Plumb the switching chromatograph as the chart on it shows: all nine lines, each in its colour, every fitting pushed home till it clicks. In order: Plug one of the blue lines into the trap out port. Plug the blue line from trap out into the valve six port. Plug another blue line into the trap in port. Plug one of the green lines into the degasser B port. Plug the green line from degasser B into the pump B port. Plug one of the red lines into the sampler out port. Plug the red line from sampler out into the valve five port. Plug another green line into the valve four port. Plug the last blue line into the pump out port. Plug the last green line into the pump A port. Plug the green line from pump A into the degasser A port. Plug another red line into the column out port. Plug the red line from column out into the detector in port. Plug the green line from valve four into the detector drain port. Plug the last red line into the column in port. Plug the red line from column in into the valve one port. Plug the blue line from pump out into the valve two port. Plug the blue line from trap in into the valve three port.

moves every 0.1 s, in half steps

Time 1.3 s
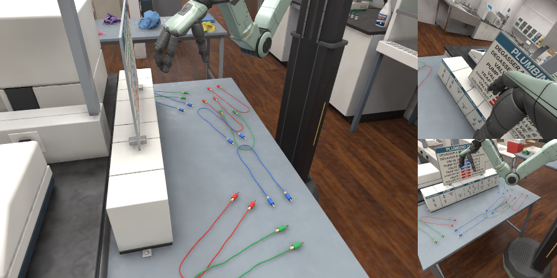C535 R476577457500600500416500446115t519487648i527625649m505626650r484626645e537582522

hold
Rm500498500
Ri497500500m500477498r500488501
Ri495500500m501448482r500451492
Ri493500499m502435455r502430465
Rm502452449r503439438
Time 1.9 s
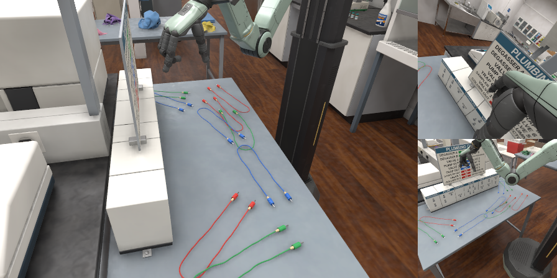C535 R476577457500600500416500446086t519487648i521622649m506563619r484564625e537582522

Rm502479463r504471444
Rm501495485
Rm501499492
Ri500501500m500500495
R507506505497504501500t500503501i500497500m500500496r500500499
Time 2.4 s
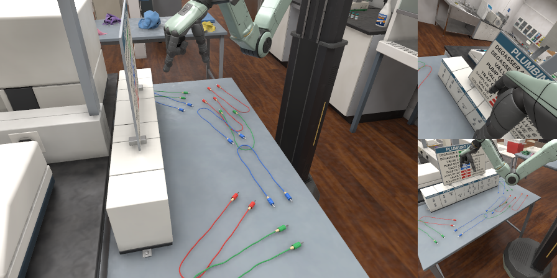C535 R476577457500600500415500447080t520487647i520621650m508553591r487548580e537582522

R517516511493512500500t500507501i500494500
R535534524487524498500t500510501i500491500
R554556537481538496500t500511500i500490500
R570570546476544496500t500510500i500490500
R575572549476546496500t500510500i500489498
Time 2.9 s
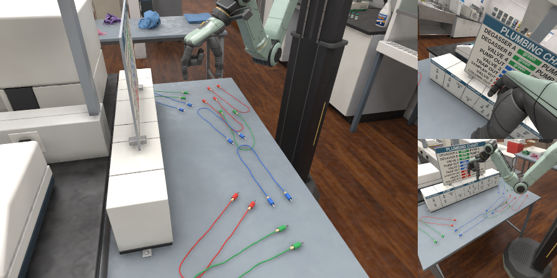C535 R487589464500599485404496471060t520501649i520608650m508552590r487548580e551596533

R577574550477546494500t500510500i500489492
R578578553480544494500t500510495i501489486
R578580553482540495500t500511488i501491483
R579580551483538496500t501510484i502491488
R578578549486534495500t501507487i501491494
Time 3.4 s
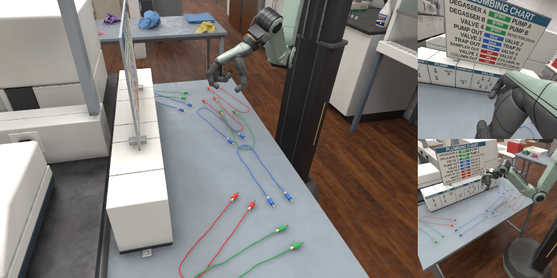C535 R510612478493594466401498515032t521519635i522588631m508552590r487548580e575608558

R575576546489530498500t502507491i502490499
R561562539491522499500t501508495i500495500
R540542527493514500500t501510497i501495500
R520522516t500508499i500497500
R507508505501502498500t500506500
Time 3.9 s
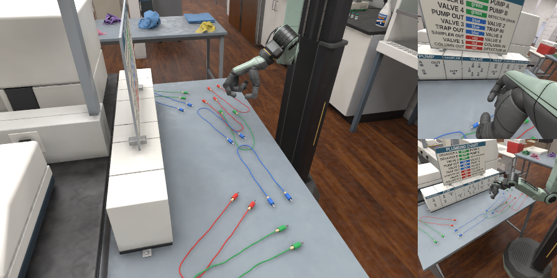C535 R522623486487591461405500530015t522531629i523579630m508552590r487548580e584610577

R501502498t500501500
Rt500501500i500499500
R500500500t500502500
Rt501502499i501496499m500500499r500500499 B500500499
Rt500501500i500499500m500501500r499500500 B500500496
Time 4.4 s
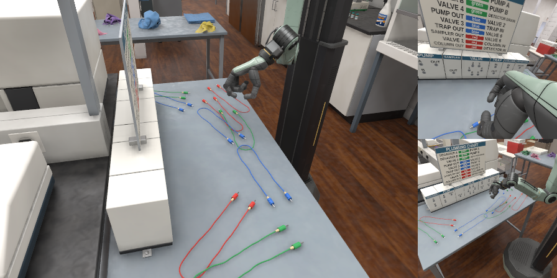C535 R522623486488591461405500530012t522534629i523577630m508552589r487548580e584610576

Rt500501500m500500501 B499500492
Ri500502500m500500501 B498500487
Ri500501500 B498500483
Rr501500500 B498500479
B497500475
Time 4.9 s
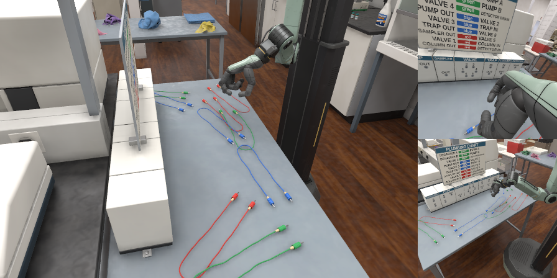C535 R517623492485591462407500536011t522535629i524578630m508552590r486548580e584610578

B496500471
R499500502 B496500467
B496500463
B495500459
B495500456
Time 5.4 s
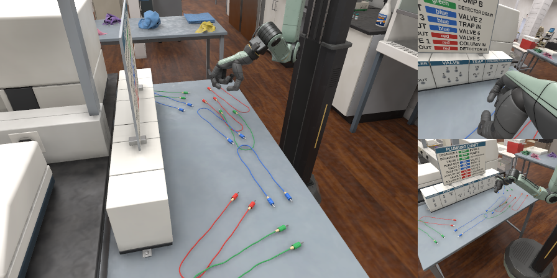C535 R507623505480591465413500549011t522535629i524578630m508552590r487548580e585610581

B495500453
B494500450
B493500447
B493500444
B493500441
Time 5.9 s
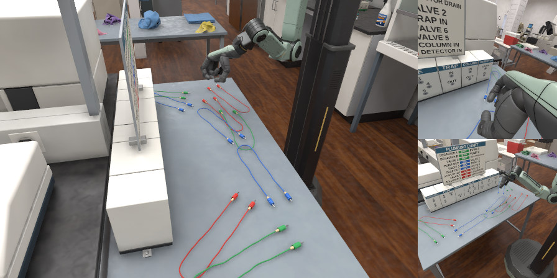C535 R497623525474591469423500563011t522535629i524578630m508552590r487548580e588610585

B493500438
B493501436
B492501435
B492501434
B492501433
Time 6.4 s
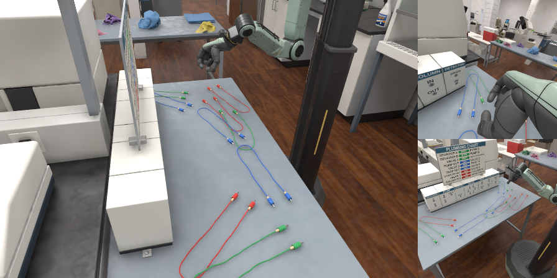C535 R489623554468591476440500580011t522535629i524578630m508552590r487548580e592610590

B492501431
B492501430
B492501430
R500500502 B491501430
B491501429
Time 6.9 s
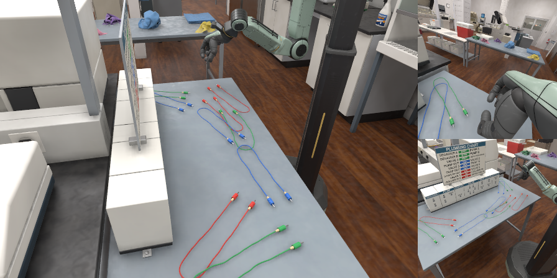C535 R489624590462591486466500594011t522535629i524578630m508552590r487548580e598610594

B492501429
B492501430
B492501431
B492501431
B492501432
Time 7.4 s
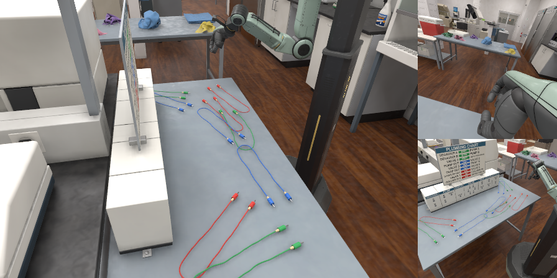C535 R498624621460591497493500600011t522535629i524578630m508552590r487548580e605610596

B492501434
B493501436
B493501438
B493501439
B493501442
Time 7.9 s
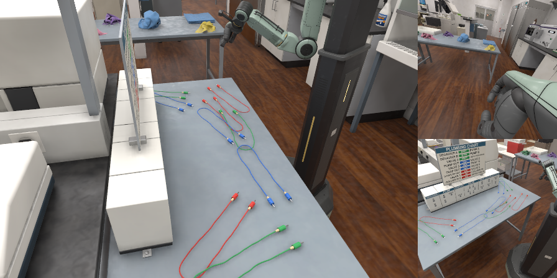C535 R514624646460591507517500599011t522535629i524578630m508552590r487548580e611610597

B494501445
B494501447
R498500499 B494501450
B495501454
B495501457
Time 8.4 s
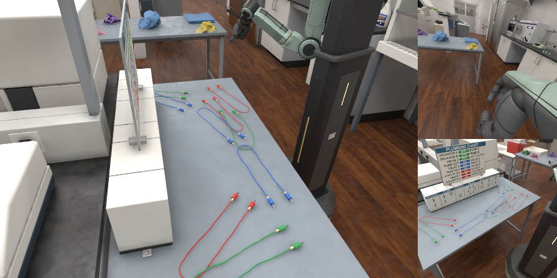C535 R530623663462591514535500594011t522535629i524578630m508552590r487548580e616610596

B495501460
B496501464
B497501468
B497501471
B497501475
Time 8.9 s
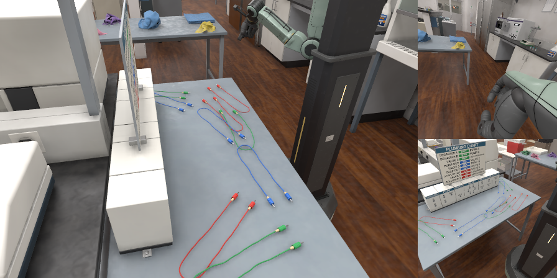C535 R541623672464591519546500589011t522535629i524578630m508552590r487548580e619610595

R498500499 B498501480
B499501484
B499501488
B499501491
hold
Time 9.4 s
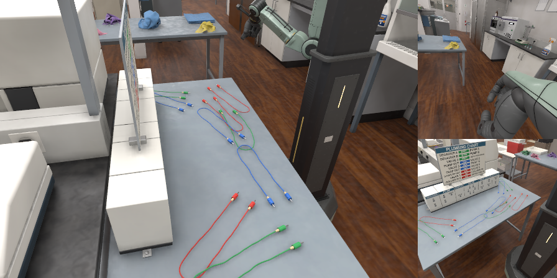C535 R547624675465591521551500586011t522535629i524578630m508552590r487548580e621610594

B496501499
B488501500
B477500503
B467500507
B459500508
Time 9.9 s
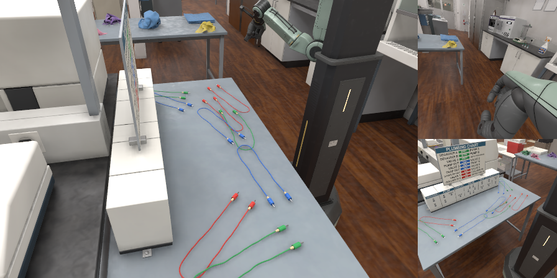C535 R552624666466592521552500585011t522535629i524578630m508552590r487548580e624610586

B452500507
B447499508
B444499508
B442499506
B442499505
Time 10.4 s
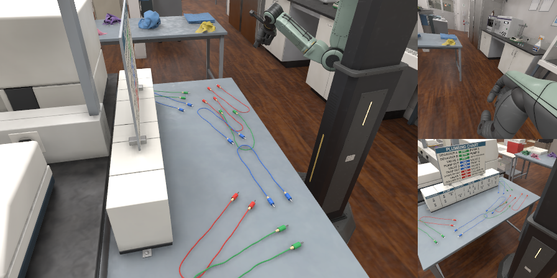C535 R560624640465591521552500585011t522535629i524578630m508552590r487548580e633610558

B444498504
B448498504
B454498501
B462499499
B471499498
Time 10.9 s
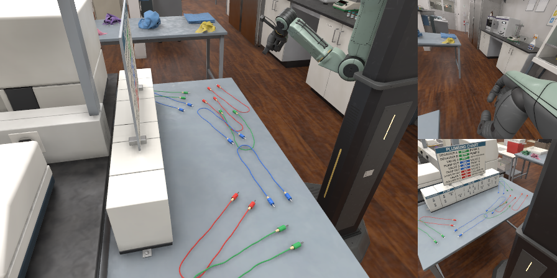C535 R568623613465591521551500586011t522535629i524578630m508552590r487548580e641610533

B481499499
B491499499
B498499501
B501499505
R499500502 B502499511
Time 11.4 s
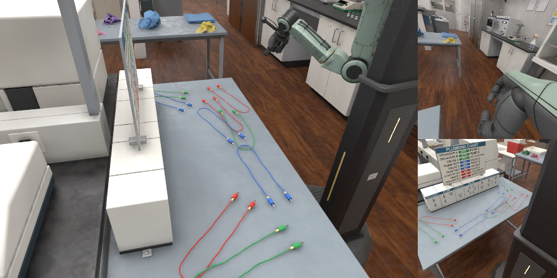C535 R568624608465591520550500587011t522535629i524578630m508552590r487548580e643610528

B502499516
B502499522
R499500497 B502499527
B503499533
B504499537
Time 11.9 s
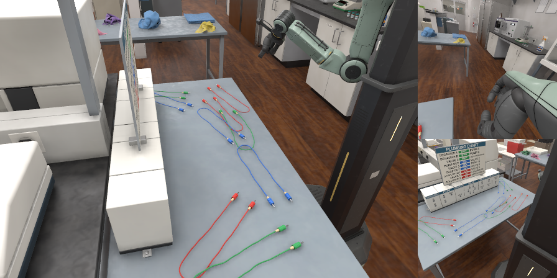C535 R558623601463591517541500591011t522535629i524578630m508552590r487548580e641610528

B504499542
B504499546
B504499550
R498500499 B504499553
B505499557
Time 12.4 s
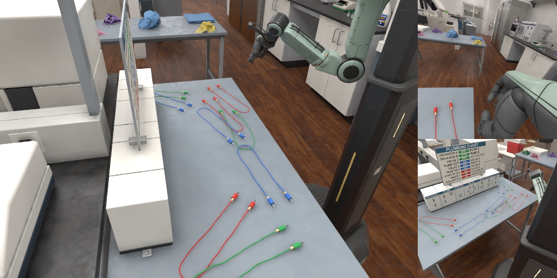C535 R542623584461591510524500597011t522535629i524578630m508552590r487548580e637610529

B506499560
B506499563
B506499565
B506499568
B506499570
